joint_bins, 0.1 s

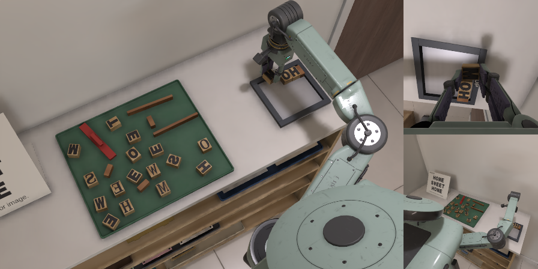R joints 83 108 -84 78 -73 99 -92, 654 -383 75, 0 1 -100, 100 -1 0, 35. Torso joints 569. Base. Camera 147 267 1226, 36 -27 -89, -61 -79 -1

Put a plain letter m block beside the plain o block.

129 128 127 127 128 127 133 0 128 128 128 128
